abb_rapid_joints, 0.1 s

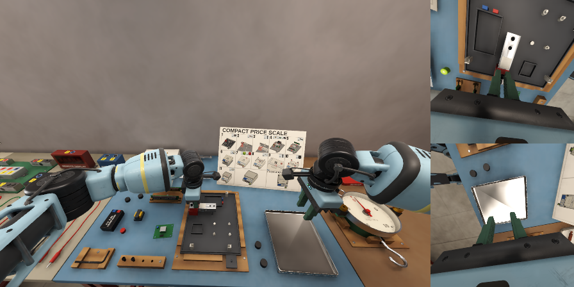R joints 94 59 -84 120 -92 92 150, 388 -265 185, 0 1 -100, 100 1 1, 33. L joints 85 24 -88 89 77 -85 -22, 472 90 80, -1 -1 -100, -100 -4 1, 9. Torso joints 506. Base. Camera 117 3 602, 84 3 -55, 3 -100 0
T_ROB_R: MoveAbsJ [94.4,58.6,-83.9,119.9,-92.2,91.9,150.4], vmax, fine, tool0;
T_ROB_R: g_MoveTo 33.3;
T_ROB_L: MoveAbsJ [85.5,23.6,-88.3,89.0,76.9,-85.3,-22.1], vmax, fine, tool0;
T_ROB_L: g_MoveTo 8.6;
Set_torso [506.4];
Set_base [0.0,0.0,0.0];

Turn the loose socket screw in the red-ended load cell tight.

T_ROB_R: g_MoveTo 32.8;
T_ROB_L: MoveAbsJ [86.3,23.8,-89.4,89.5,77.6,-84.8,-47.2], vmax, fine, tool0;
T_ROB_L: g_MoveTo 6.0;
Set_base [0.1,0.1,0.0];
